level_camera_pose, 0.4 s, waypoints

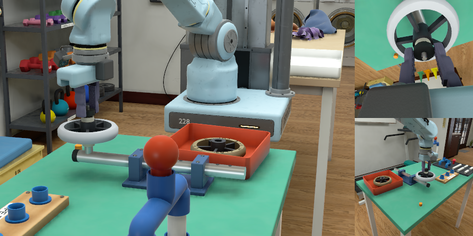R -163 282 1115, 0 100 0, -49 0 -87, 28. Camera 1198, 0 26 97, 100 -1 0
R459570529500600500451500413028

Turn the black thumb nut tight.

R461571526500600500402500481000
